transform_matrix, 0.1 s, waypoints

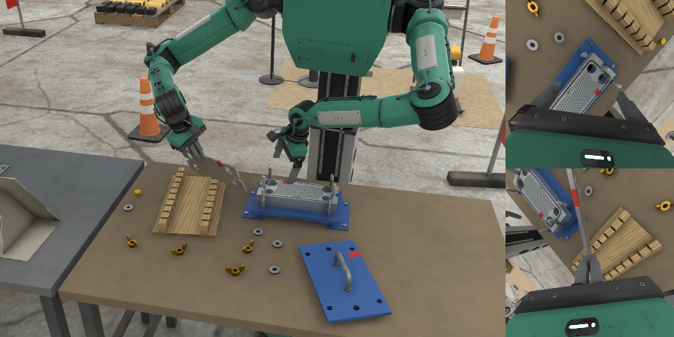R 464 -314 1077, -26 28 -93, 87 -36 -35, 4. L 359 -74 1032, -7 -27 -96, -76 -61 22, 110. Base. Camera 1679 280 1879, -80 -28 -53, -34 94 1
right matrix: 0.426 0.868 -0.255 0.464 0.891 -0.355 0.281 -0.314 0.154 -0.347 -0.925 1.077; gripper: 0.004
left matrix: 0.645 -0.761 -0.070 0.359 -0.747 -0.609 -0.267 -0.074 0.160 0.224 -0.961 1.032; gripper: 0.110
base: 0.000 0.000 0.000

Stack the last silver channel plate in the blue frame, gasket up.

right matrix: 0.596 0.749 -0.288 0.455 0.789 -0.479 0.385 -0.295 0.151 -0.457 -0.877 1.080; gripper: 0.000
left matrix: 0.779 -0.625 -0.058 0.371 -0.599 -0.712 -0.366 -0.089 0.187 0.320 -0.929 1.043
base: 0.000 -0.001 0.000
